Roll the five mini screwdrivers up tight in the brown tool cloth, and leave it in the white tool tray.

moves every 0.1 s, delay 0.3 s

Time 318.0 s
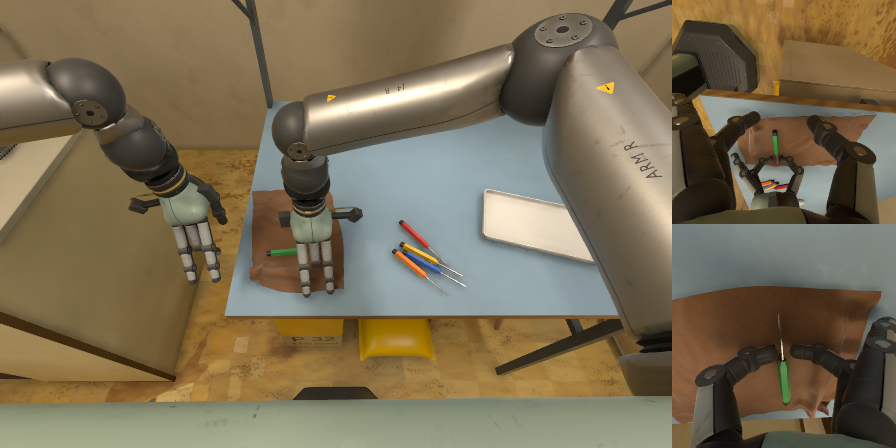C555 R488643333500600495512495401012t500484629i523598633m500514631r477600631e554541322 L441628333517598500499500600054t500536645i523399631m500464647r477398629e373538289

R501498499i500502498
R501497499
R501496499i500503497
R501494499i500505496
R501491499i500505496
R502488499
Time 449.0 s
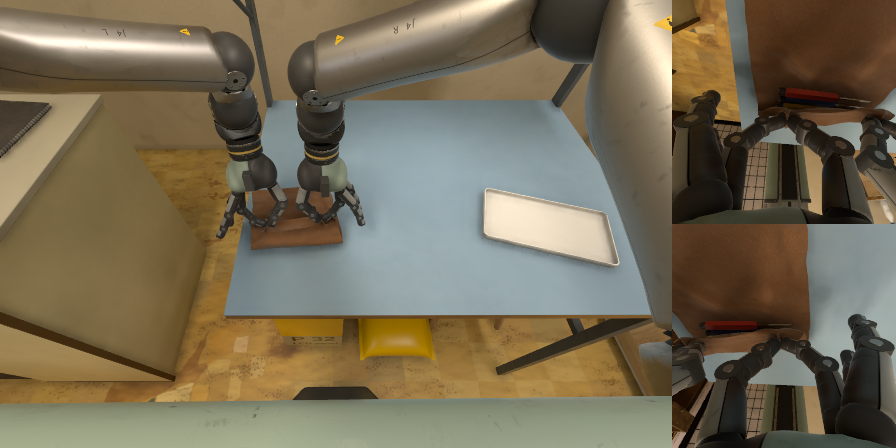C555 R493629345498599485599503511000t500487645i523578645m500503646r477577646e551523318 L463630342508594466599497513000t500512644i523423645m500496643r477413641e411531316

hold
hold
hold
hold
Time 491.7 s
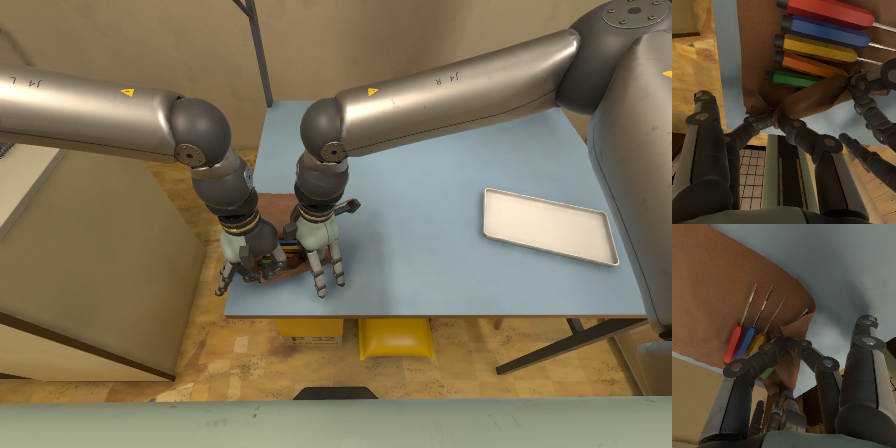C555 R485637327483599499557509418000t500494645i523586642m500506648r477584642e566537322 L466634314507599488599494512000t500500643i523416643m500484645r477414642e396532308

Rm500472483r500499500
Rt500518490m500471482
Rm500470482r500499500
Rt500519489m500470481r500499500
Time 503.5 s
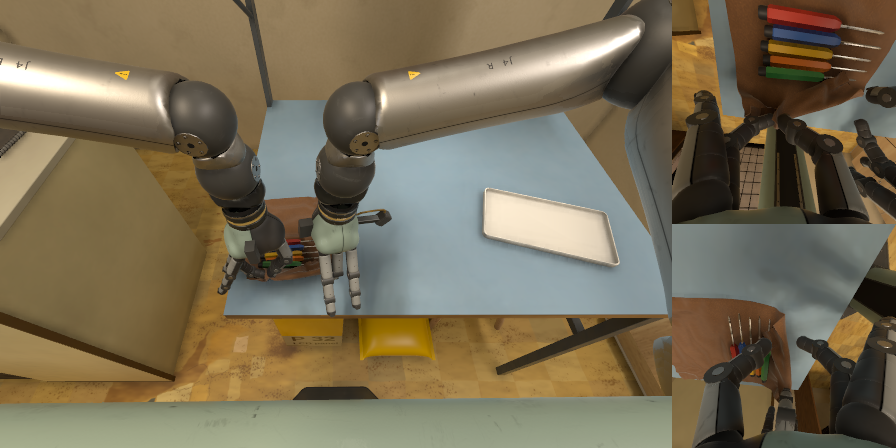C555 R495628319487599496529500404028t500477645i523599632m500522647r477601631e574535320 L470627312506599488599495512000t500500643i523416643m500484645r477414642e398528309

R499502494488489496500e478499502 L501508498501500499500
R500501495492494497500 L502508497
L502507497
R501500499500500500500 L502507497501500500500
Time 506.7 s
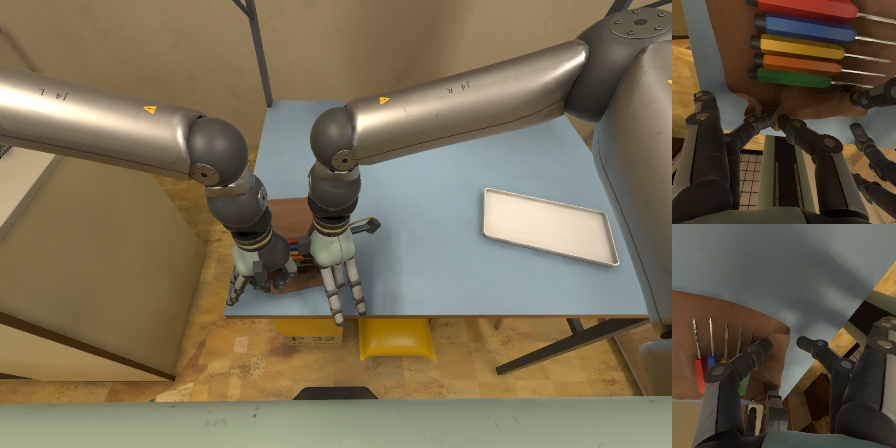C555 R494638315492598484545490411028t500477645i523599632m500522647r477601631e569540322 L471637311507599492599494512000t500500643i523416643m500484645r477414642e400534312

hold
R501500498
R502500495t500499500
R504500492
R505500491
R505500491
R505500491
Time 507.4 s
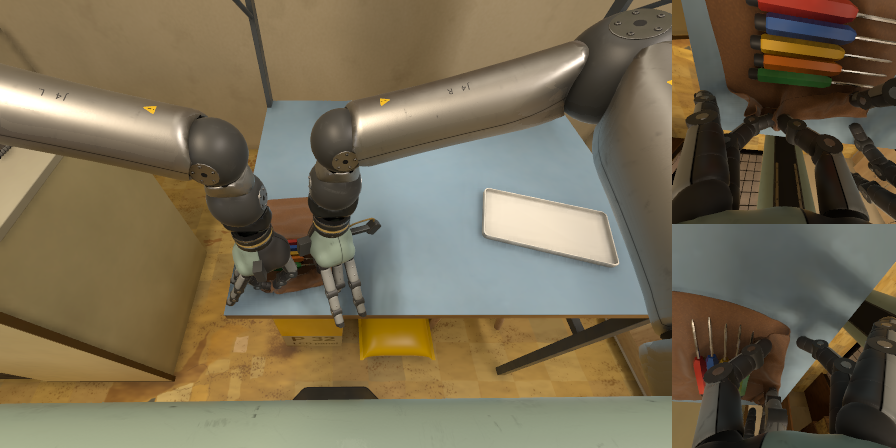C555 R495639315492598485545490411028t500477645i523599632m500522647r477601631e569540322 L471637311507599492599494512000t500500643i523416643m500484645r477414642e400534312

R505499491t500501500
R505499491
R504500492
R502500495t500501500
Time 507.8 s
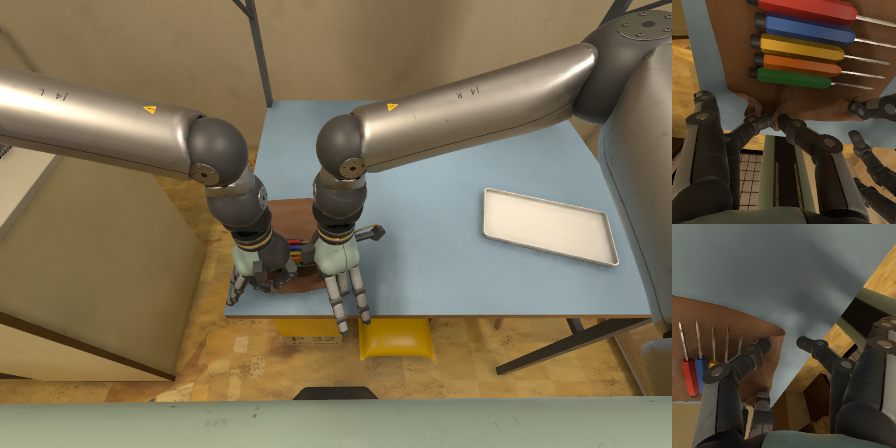C555 R496639311492598485545490411029t500475645i523599632m500522647r477601631e571540321 L471637311507599492599494512000t500500643i523416643m500484645r477414642e400534312

R501499497
hold
Rt500501500
Rt500501500
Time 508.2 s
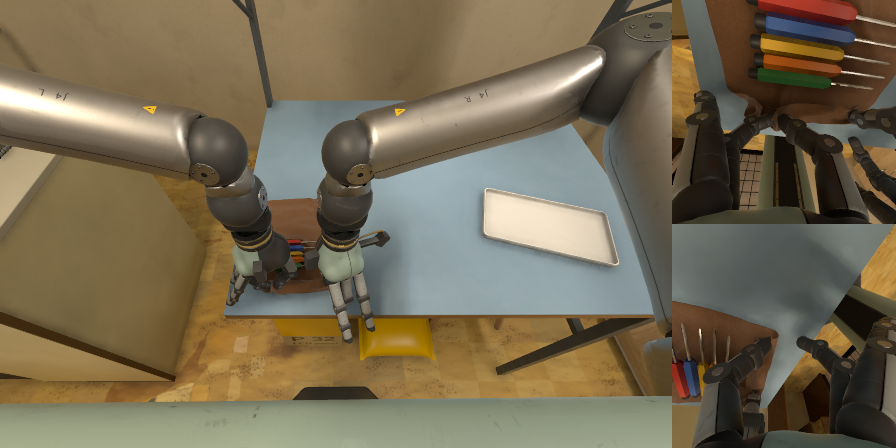C555 R498639309492598485545490411029t500476645i523599632m500522647r477601631e572540321 L471637311507599492599494512000t500500643i523416643m500484645r477414642e400534312

R500496499
R500492500
R500490501
R499490502
R497489508t500499500
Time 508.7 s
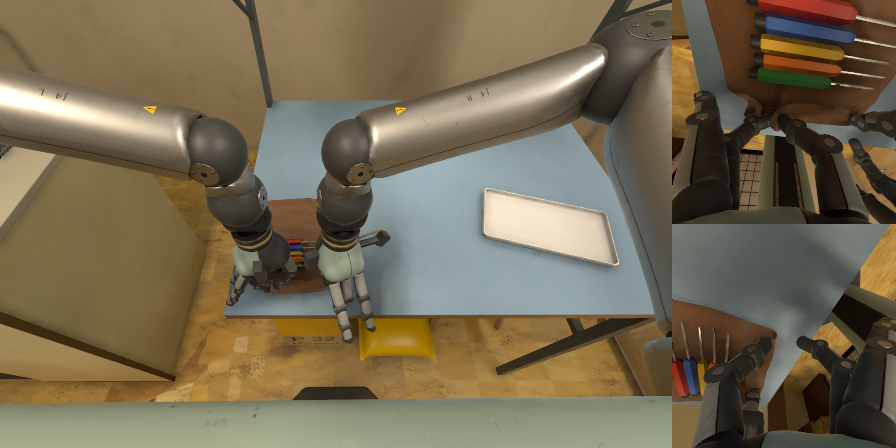C555 R498638308492598484545489411028t500477645i523599632m500522647r477601631e572540321 L471637311507599492599494512000t500500643i523416643m500484645r477414642e400534311

R495488514
R494488517
R493489517
R490492517498502501500
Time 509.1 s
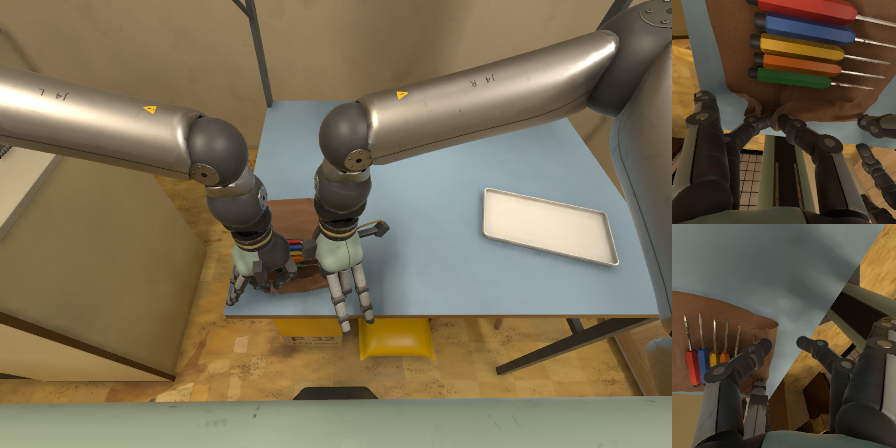C555 R497634311492598484545490411028t500477645i523599632m500522647r477601631e572537321 L471637311507599492599494512000t500500643i523416643m500484645r477414642e400534312

R487495516496504503500
R485498515495505505500
R483500514495506505500
R483501513494506505500
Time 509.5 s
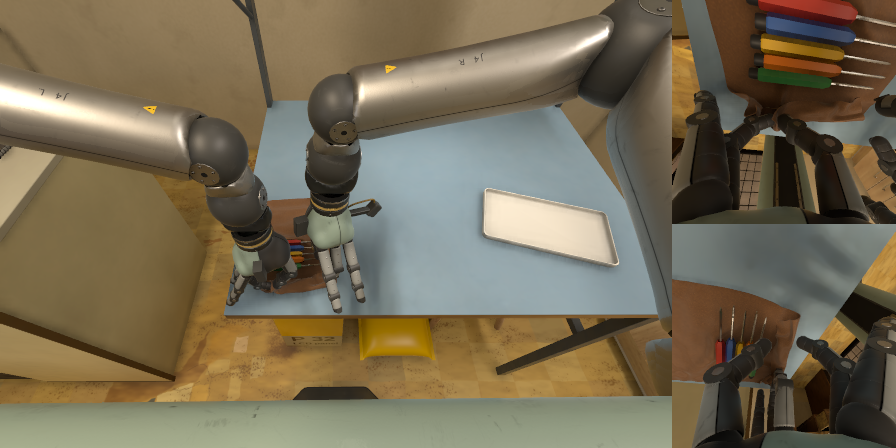C555 R493629319491598482543488411029t500476645i523599632m500522647r477601631e570535321 L471637311507599492599494512000t500500643i523416643m500484645r477414642e400534312

R483501513494506506500
R483501514494506506500
R484501513495506505500
R491501507497504503500
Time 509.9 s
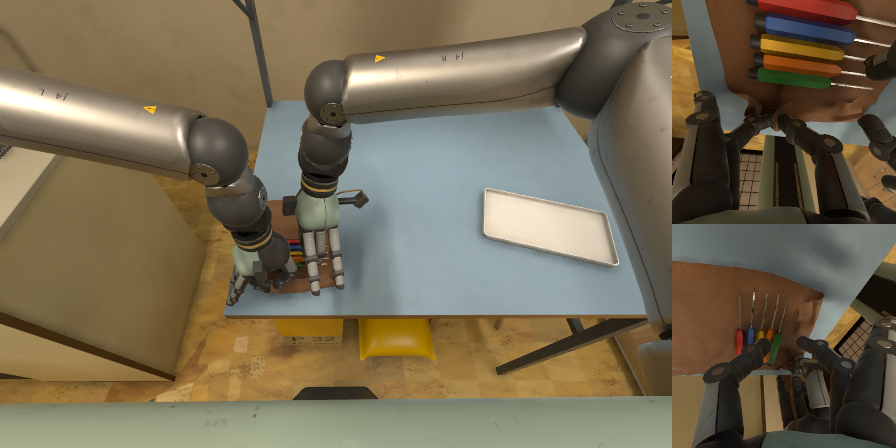C555 R485629326482595475537483409029t500476645i523599632m500522647r477601631e567539322 L471637311507599492599494512000t500500643i523416643m500484645r477414642e400534311

R497500502
hold
hold
R502499500500493500500 L499499498504500496500
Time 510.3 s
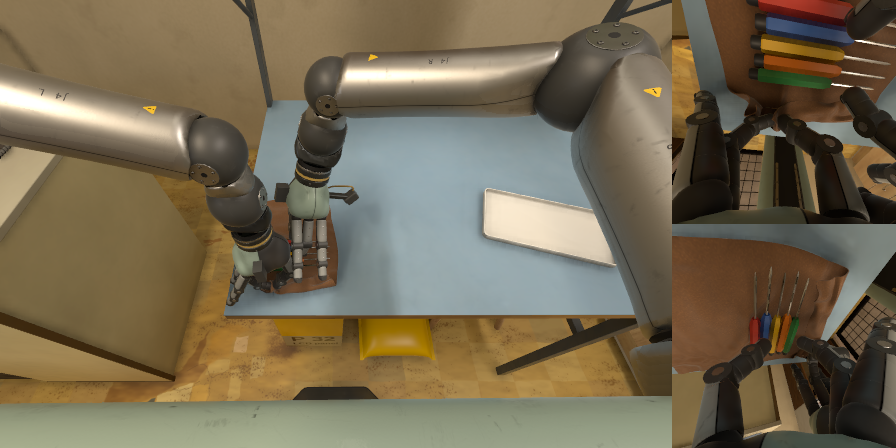C555 R480630330474592470531479407029t500476645i523599632m500522647r477601631e565543322 L471637311507599492599494512000t500500643i523416643m500484645r477414642e400534311

R502499501500487500500 L497498498509500493500
R501499501500484500500 L494498497511500491500
R502500501500484500500 L495498497510499492500
R502500502500484501500 L498498497506499495500
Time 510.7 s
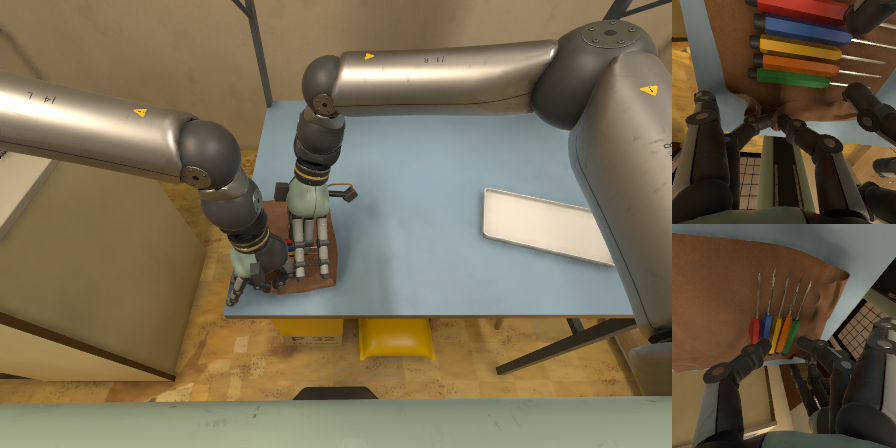C555 R480630331476592469538479410029t500476645i523599632m500522647r477601631e563542322 L470637310510599496599490512000t500500643i523416643m500484645r477414642e397534310

R502500502500485501500
R503502501500489500500
R502503500500493500500 L501500500
R501504499
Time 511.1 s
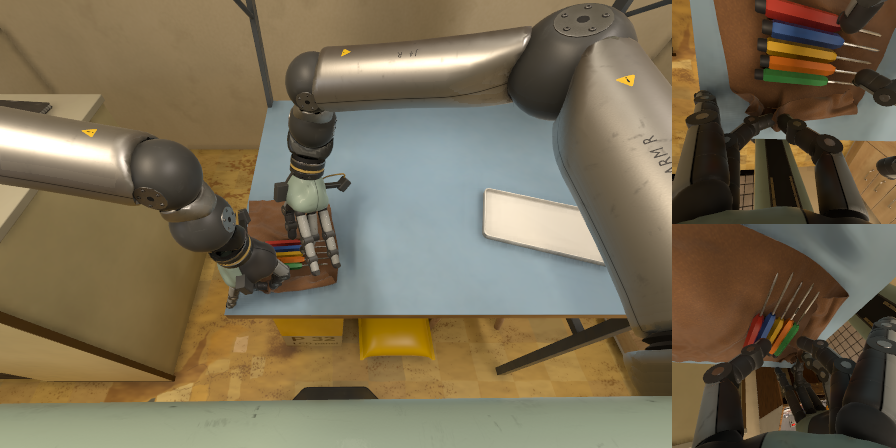C555 R481630332484592464558479421029t500476645i523599632m500522647r477601631e557539322 L469636310520598508597479511000t500500643i523416643m500484645r477414642e388536304

R501505499
R501506499
R501506499
hold
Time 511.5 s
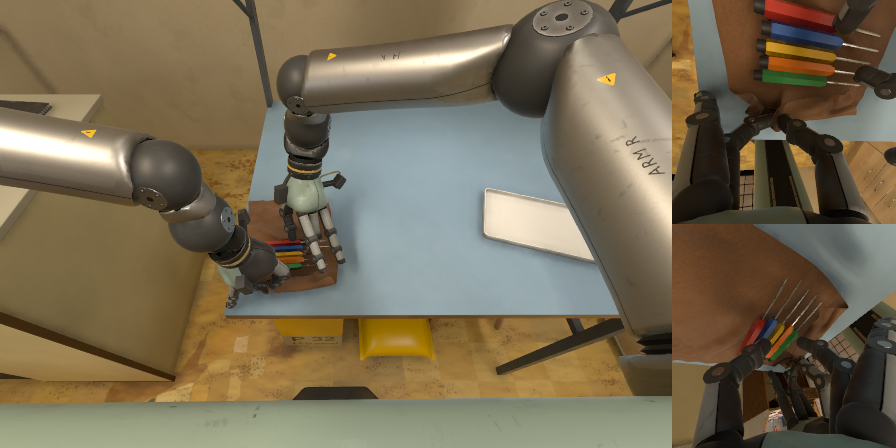C555 R481632332487592462565479427029t500476645i523599632m500522647r477601631e552538322 L469636310520598508597479511000t500500643i523416643m500484645r477414642e388537304

hold
hold
R501500498
R501501499501500500500
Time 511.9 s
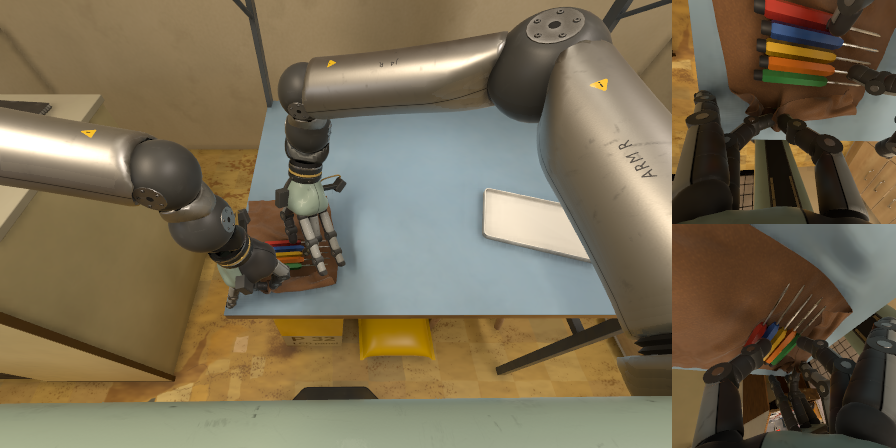C555 R481634332487592462565479427029t500476645i523599632m500522647r477601631e551540322 L469636310520598508597479511000t500500643i523416643m500484645r477414642e388537304

R501502499
R501502499
R501502498
R501499499
hold
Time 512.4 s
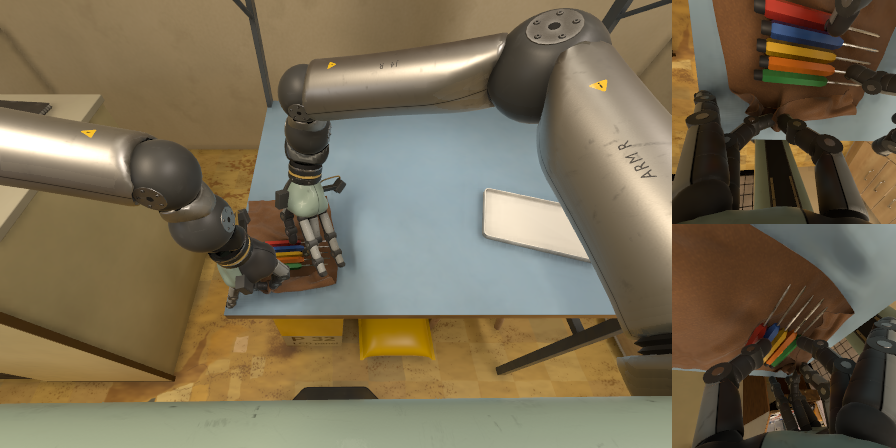C555 R481635332487592463565480427028t500476645i523599632m500522647r477601631e551540322 L469636310520598508597479511000t500500643i523416643m500484645r477414642e388537304

hold
hold
hold
hold
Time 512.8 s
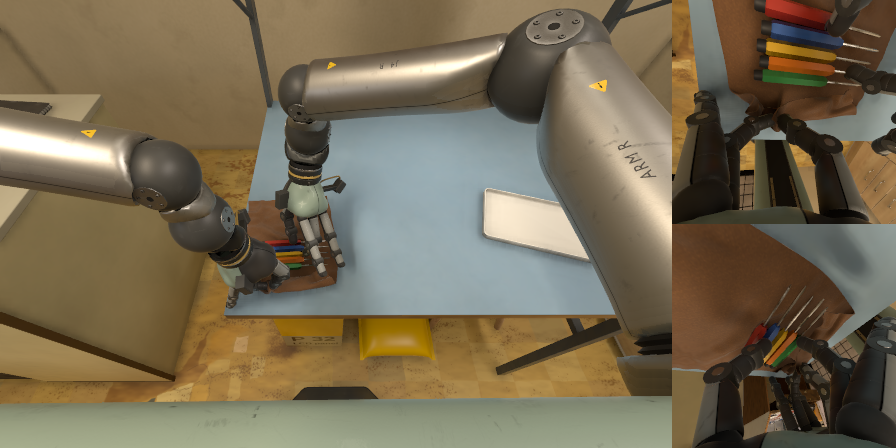C555 R481635332487592463565480427028t500477645i523599632m500522647r477601631e551540322 L469636310520598508597479511000t500500643i523416643m500484645r477414642e388537304

R501500500
R501501502
R500501503
R500500504
R500499505
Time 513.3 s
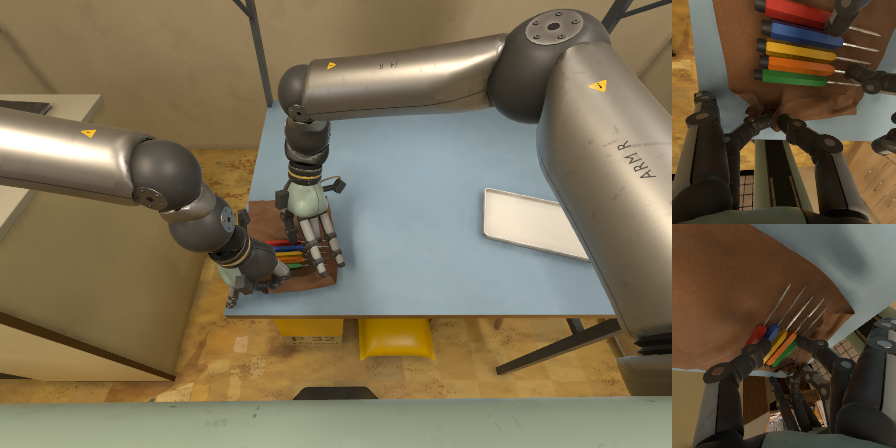C555 R481635332487592463565480427028t500476645i523599632m500522647r477601631e551540322 L469636310520598508597479511000t500500643i523416643m500484645r477414642e388537304

R501499505
R501500505
R501500505
R500500505
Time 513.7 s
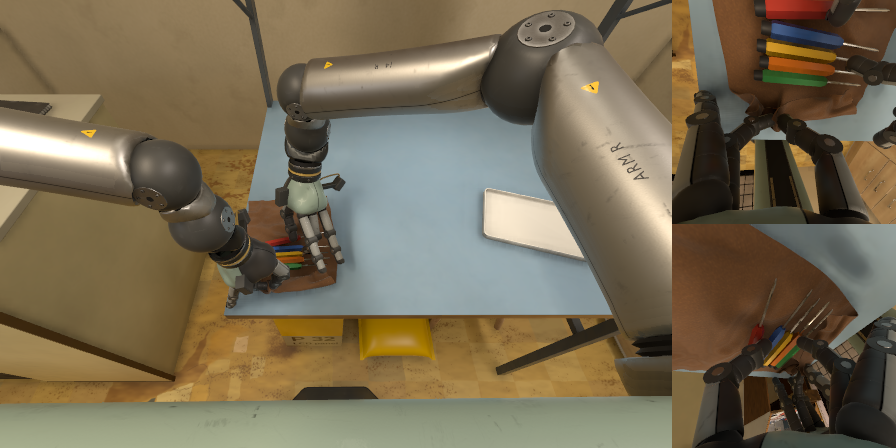C555 R481635334487592463565480427028t500477645i523599632m500522647r477601631e550540322 L469636310520598508597479511000t500500643i523416643m500484645r477414642e388537304

R500499505
R500499504
R501499504
R501497503
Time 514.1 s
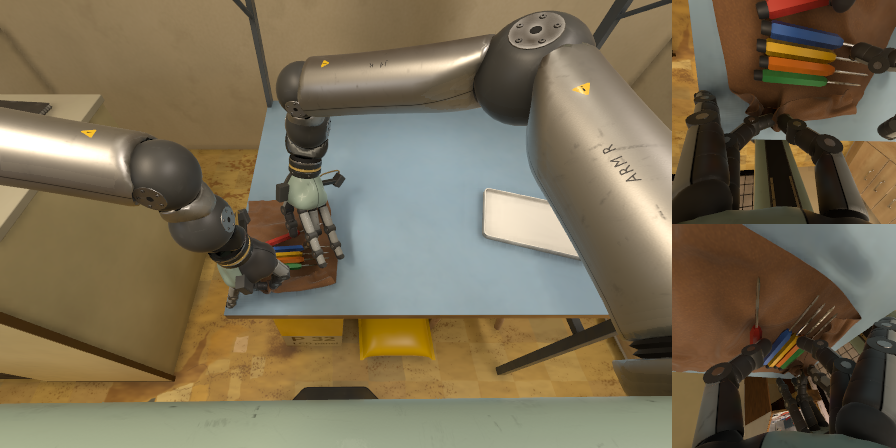C555 R481635337487592463565480427028t500477645i523599632m500522647r477601631e548540322 L469636310520598508597479511000t500500643i523416643m500484645r477414642e388537304

R501494501
R501493499
R501493499
R501492500
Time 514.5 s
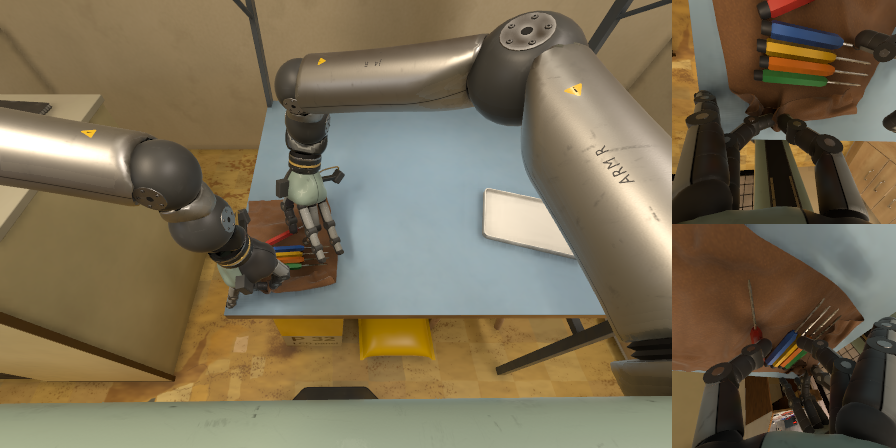C555 R481635339487592463565480427028t500476645i523599632m500522647r477601631e546540321 L469636310520598508597479511000t500500643i523416643m500484645r477414642e388537304

R501492500
hold
hold
hold
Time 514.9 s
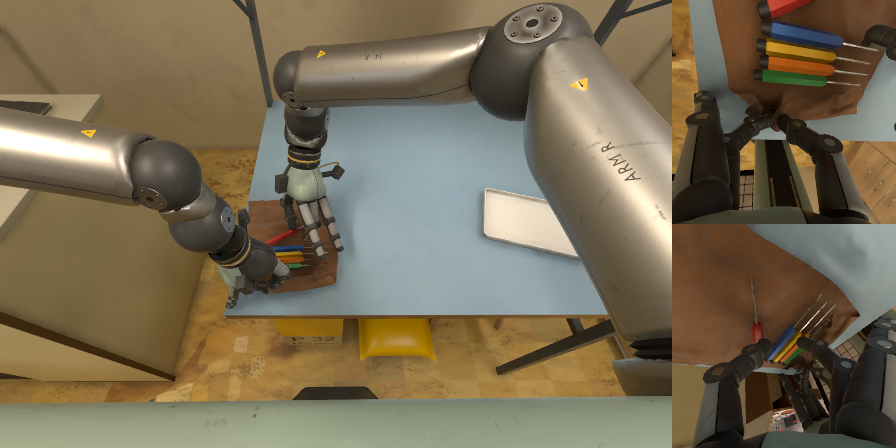C555 R481632340487592463565480427028t500476645i523599632m500522647r477601631e546538321 L469636310520598508597479511000t500500643i523416643m500484645r477414642e388537304

hold
R502500490
R503500481
R503500477
R503500479
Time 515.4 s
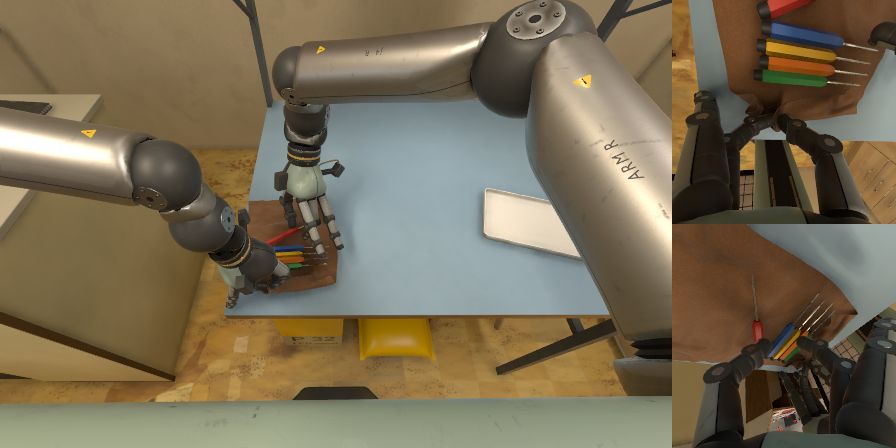C555 R481631340487592463565480427028t500476645i523599632m500522647r477601631e546538321 L469636310520598508597479511000t500500643i523416643m500484645r477414642e388537304

R502502484
R502503489
R501505493499500500500
R501506496
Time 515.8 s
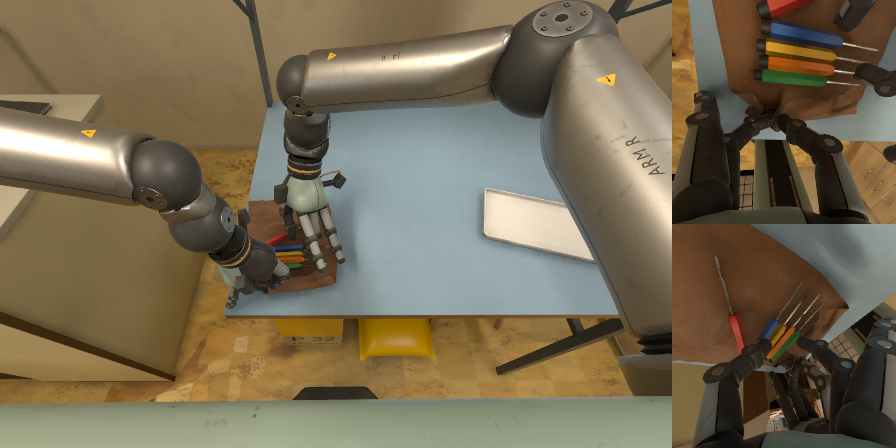C555 R481632331487592463565480427028t500476645i523599632m500522647r477601631e552538322 L469636310520598508597479511000t500500643i523416643m500484645r477414642e387537304

hold
R501500498
hold
hold
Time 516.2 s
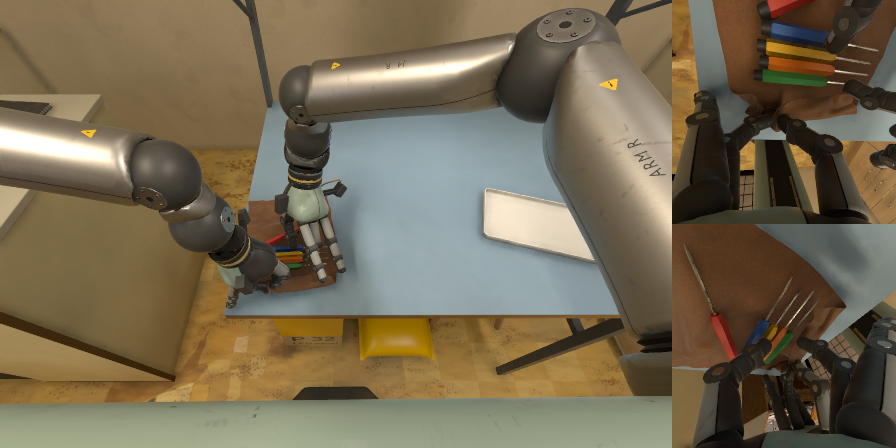C555 R481634328487592462565479427028t500476645i523599632m500522647r477601631e554540322 L469636310520598508597479511000t500500643i523416643m500484645r477414642e388537304

R501500500
R501502501
R501502501
R501501502
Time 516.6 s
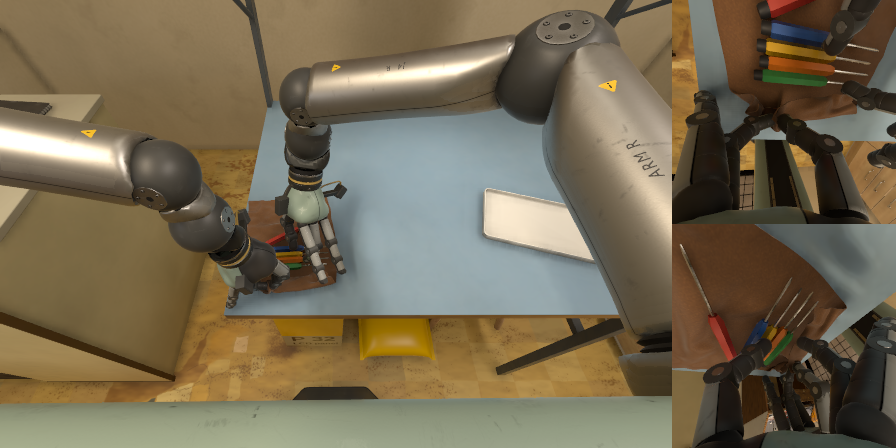C555 R481634328487592462565479427028t500476645i523599632m500522647r477601631e554540322 L469636310520598508597479511000t500500643i523416643m500484645r477414642e388537304

R500501503
R500500503
R501499503
R501499503
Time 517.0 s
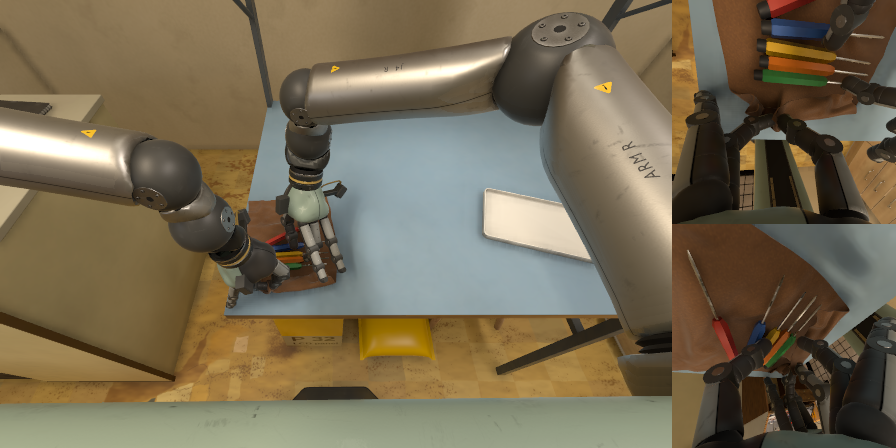C555 R481635329487592462565479427028t500477645i523599632m500522647r477601631e553541322 L469636310520598508597479511000t500500643i523416643m500484645r477414642e388537304

R501499503
R501499503
R501495502
R501491500
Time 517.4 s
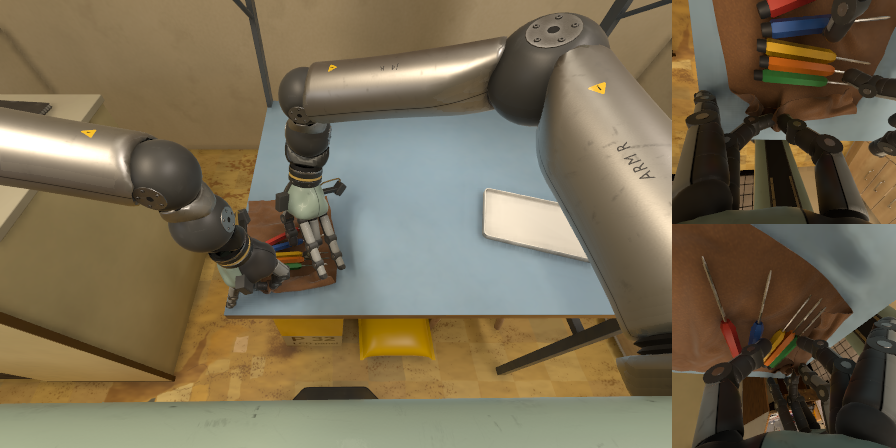C555 R481635331487592462565479427028t500476645i523599632m500522647r477601631e552541322 L469636310520598508597479511000t500500643i523416643m500484645r477414642e388537304

R501489500
R501490500501500499500
R501492503503501498500
R502495507505502497500
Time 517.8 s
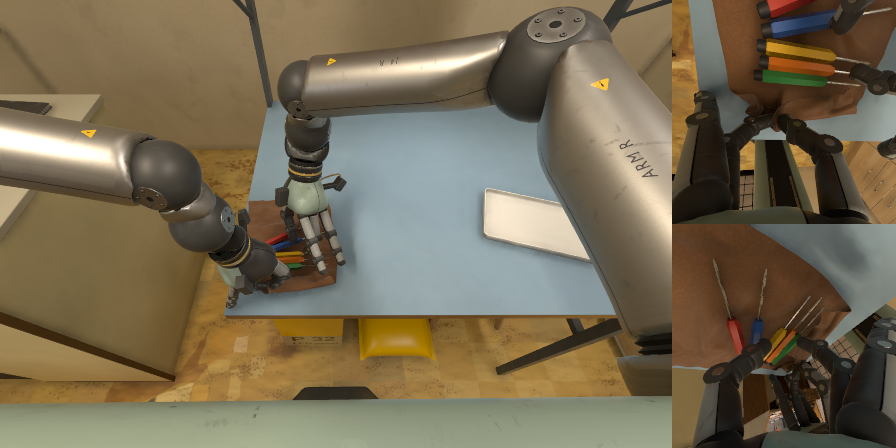C555 R481634332487592462565479427028t500476645i523599632m500522647r477601631e551540322 L469636310520598508597479511000t500500643i523416643m500484645r477414642e388537304

R504499514508504496500
R505503519511505494500
R506504521513506493500
R506504521514506493500
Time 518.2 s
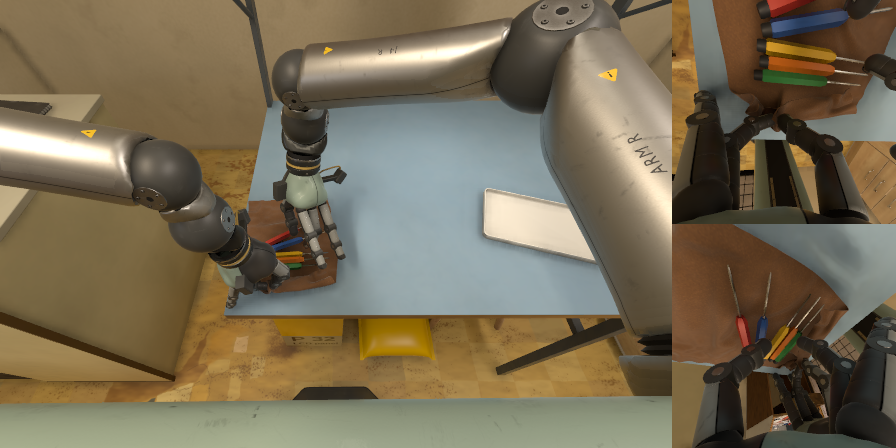C555 R482630335490594468563481424028t500476645i523599632m500522647r477601631e551537322 L469636310520598508597479511000t500500643i523416643m500484645r477414642e388537304

R505505520513506493500
R505505519512506493500
R504502511508504496500
R502500503
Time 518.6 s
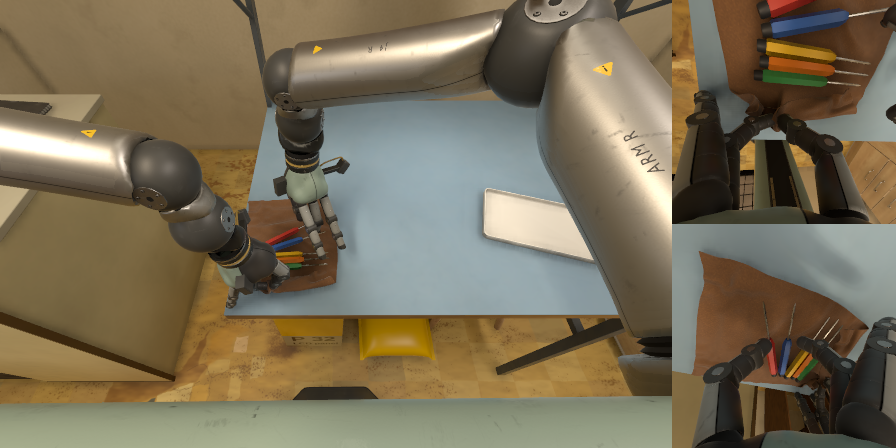C555 R484633345498599487554490416028t500476645i523599632m500522647r477601631e548534321 L469636310520598508597479511000t500500643i523416643m500484645r477414642e388537304

hold
R501499499
hold
Rt500492503m500507502
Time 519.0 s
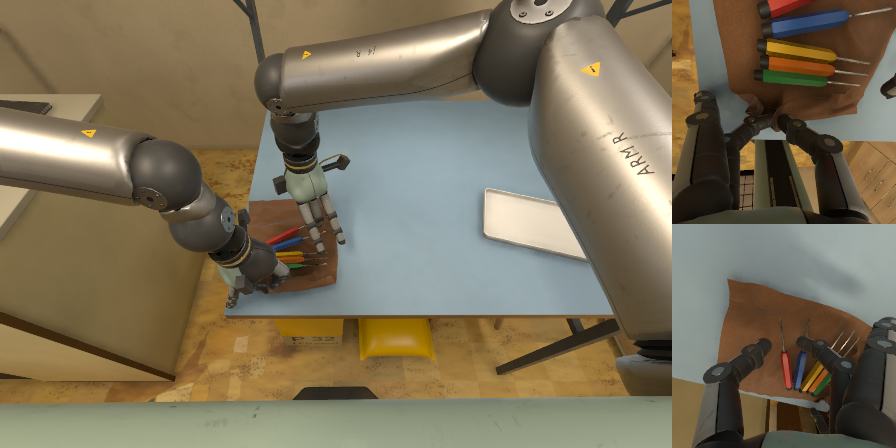C555 R485634350502600496549495413028t500476645i523599632m500522647r477601631e545534320 L469636310520598508597479511000t500500643i523416643m500484645r477414642e388537304

Rt500478505m500524504
Rt500458503m500539502
Rt500457499m500541498
Rt500464496m500532496
Rt500480495
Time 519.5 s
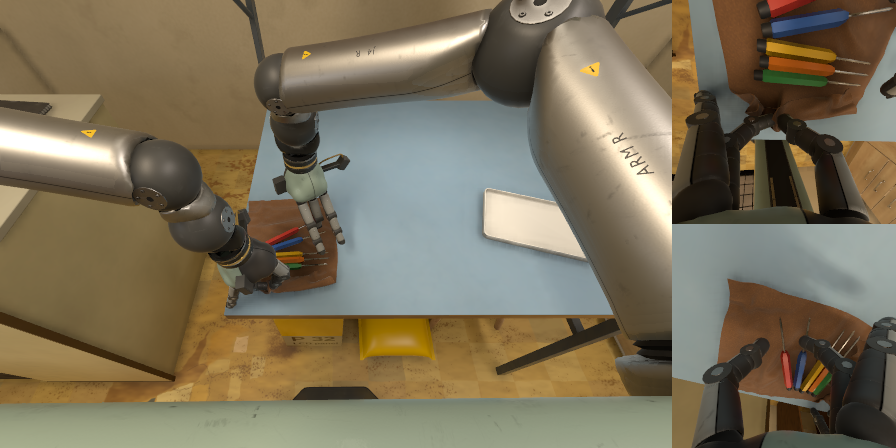C555 R485634350502600496550495413041t500470647i523599632m500529649r477601631e545534320 L469636310520598508597479511000t500500643i523416643m500484645r477414642e388537304

Rt500490496
Rt500496498
Rt500499499i500503497m500499500r500502498
Rt500504500m500495500
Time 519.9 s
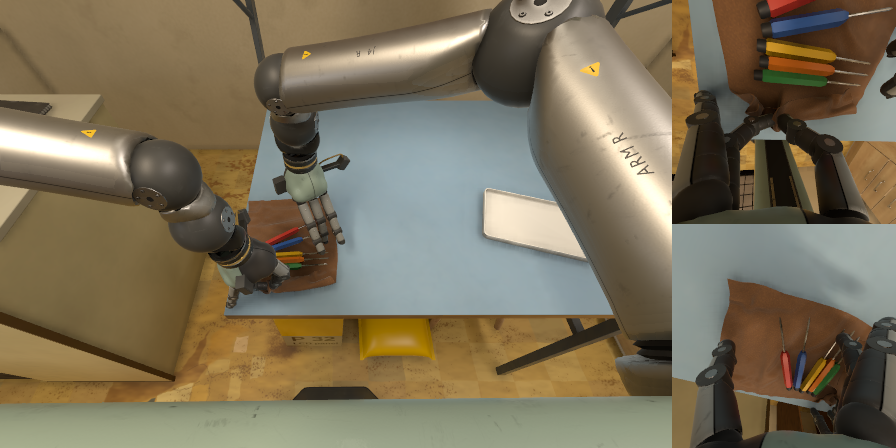C555 R485634350502600496550495413125t500428647i523599632m500571648r477601631e545534320 L469636310520598508597479511000t500500643i523416643m500484645r477414642e388537304

Rt500508500m500492500
Rt500510499m500490499
Rt500510499m500490499
Rt500508499m500490499
Rt500507500m500490500
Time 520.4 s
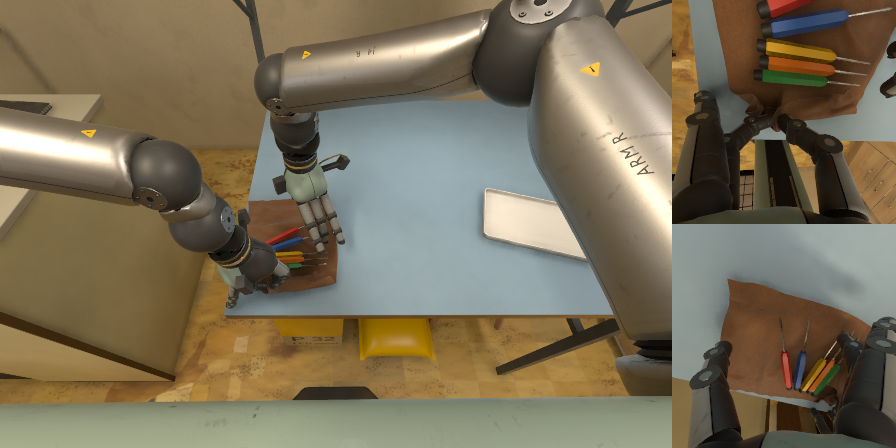C555 R485634350502600496550495413122t500429646i523599633m500569647r477600632e545534320 L469636310520598508597479511000t500500643i523416643m500484645r477414642e388537304

Rt500506500m500489500
Rt500507500m500489500
Rt500507500m500488497
Rt500508500m500488492
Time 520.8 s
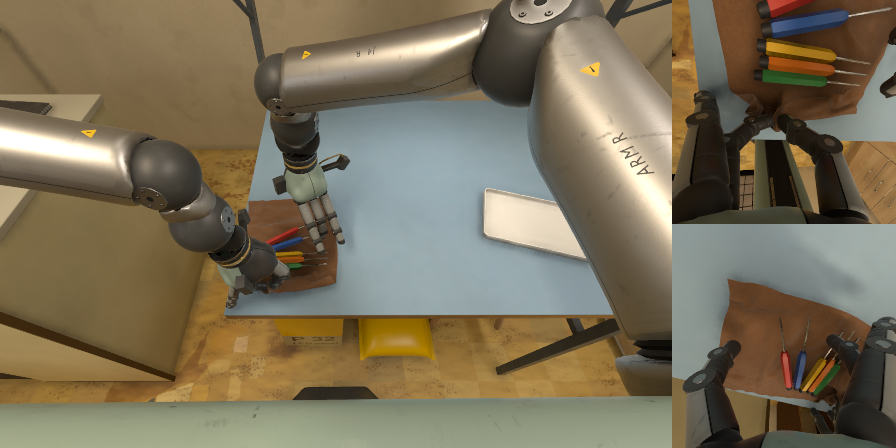C555 R485634350502600496550495413101t500439645i523599633m500558646r477600632e545534320 L469636310520598508597479511000t500500643i523416643m500484645r477414642e388537304

Rt500508500m500488488
Rt500509499m500489487
Rt500509496m500490491
Rt500509492m500490495
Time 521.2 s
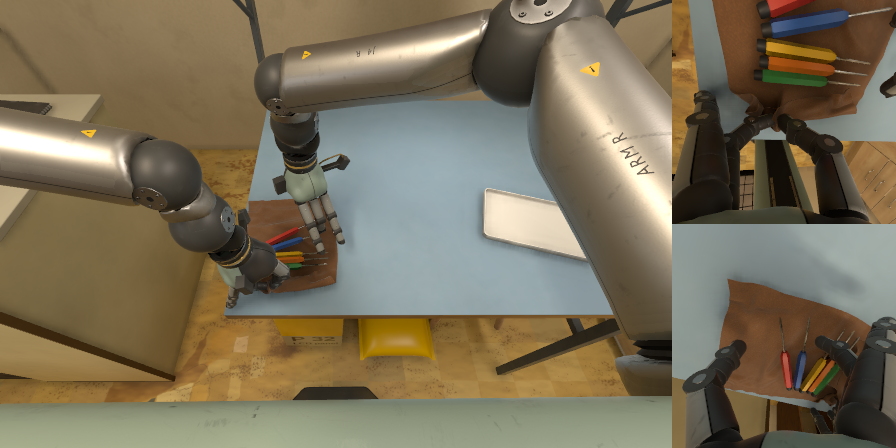C555 R485634350502600496550495413078t500446645i523599633m500542644r477600632e545534320 L469636310520598508597479511000t500500643i523416643m500484645r477414642e388537304

Rt500509489m500490498
Rt500509487m500490499
Rt500510490m500490500
Rt500509494m500495500
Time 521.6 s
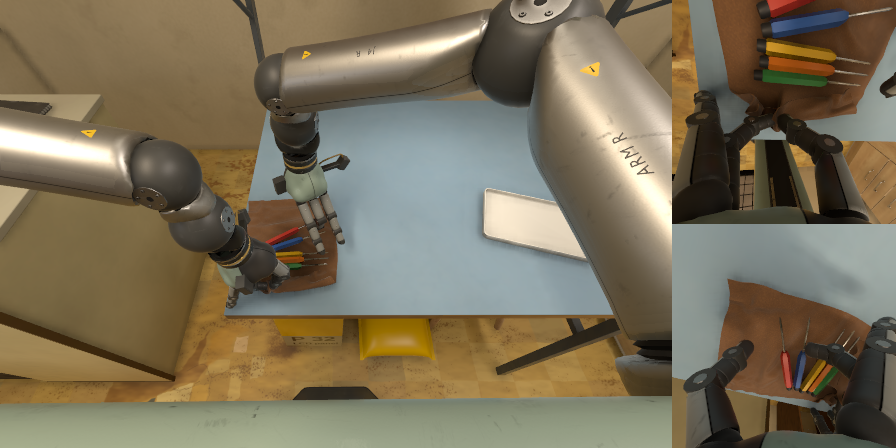C555 R485634350502600496550495413057t500455644i523599633m500530632r477600632e545534320 L469636310520598508597479511000t500500643i523416643m500484645r477414642e388537304

Rt500508498m500495500
Rt500507500m500496500
Rt500506500
Rt500508500
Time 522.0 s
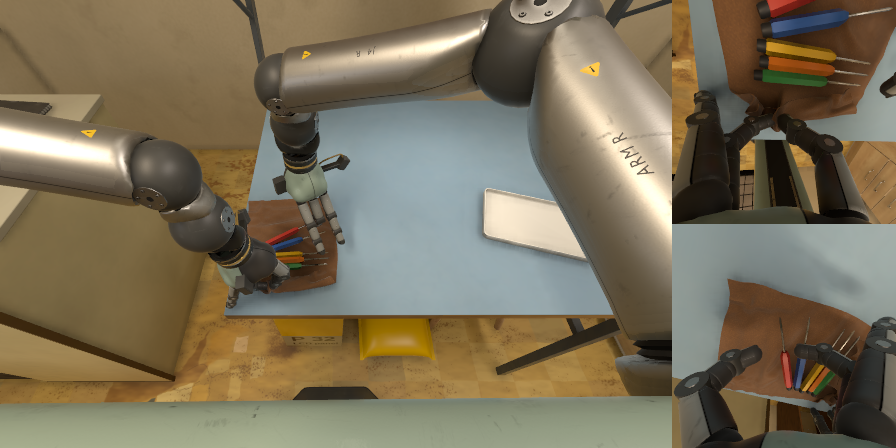C555 R485634350502600496550495413031t500469629i523599633m500518631r477600632e545534320 L469636310520598508597479511000t500500643i523416643m500484645r477414642e388537304

Rt500510500
Rt500505500
Rt500504500
hold
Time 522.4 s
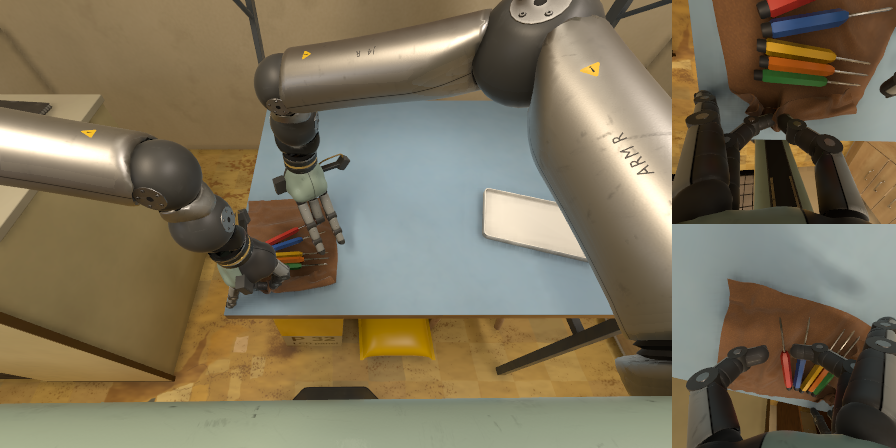C555 R485634350502600496550495413021t500476629i523599633m500514631r477600632e545534320 L469636310520598508597479511000t500500643i523416643m500484645r477414642e388537304

Rt500502498i500503497m500496498r500502498
Rt500501500i500504496m500501500r500503497
Rt500501500m500499500
Rt500502501i500502498m500502501
Rt500502500r500504496
hold
Ri500502498
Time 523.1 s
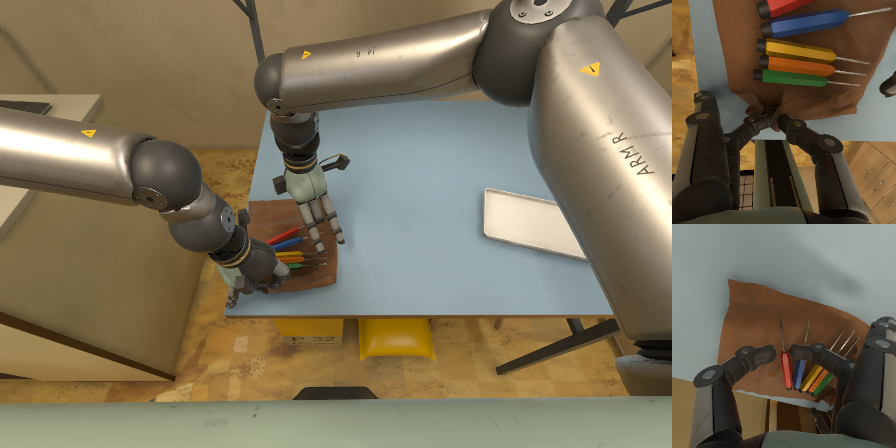C555 R485634350502600496550495413012t500483629i523597634m500513630r477600632e545534320 L469636310520598508597479511000t500500643i523416643m500484645r477414642e388537304

hold
Ri500504497
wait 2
Ri500504496
Ri500504496
hold
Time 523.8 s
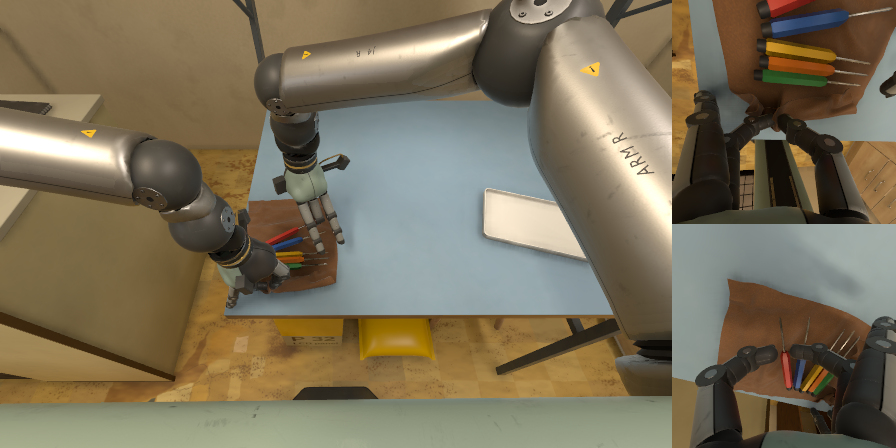C555 R485634350502600496550495413012t500484629i523598633m500514630r477600632e545534320 L469636310520598508597479511000t500500643i523416643m500484645r477414642e388537304

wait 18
R500502498499500499500
R498505497
R497506496498501499500
R498506496498501499500
R498505497498501499500
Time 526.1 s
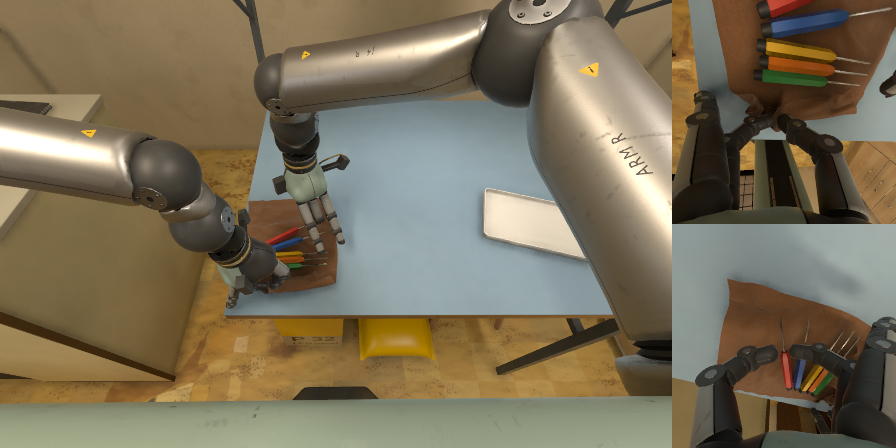C555 R485634350503600495549494413012t500484629i523599633m500514630r477600632e544534320 L469636310520598508597479511000t500500643i523416643m500484645r477414642e388537304

R498505497498501499500
R498505497498500499500
R498506496499500499500
hold
